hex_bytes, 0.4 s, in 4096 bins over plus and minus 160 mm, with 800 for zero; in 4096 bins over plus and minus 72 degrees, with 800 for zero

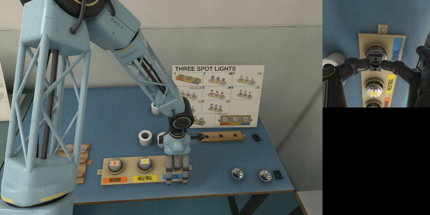R 71 816 491, 0 100 0, 6 0 -100, 20, tips 0 -24 158, 30 95 176, 0 19 160, -30 95 176. Base. Camera 873, 2 72 69, 100 -2 0

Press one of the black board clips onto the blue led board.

80380384C800800800F78800800800800800800800800800800800800800800800
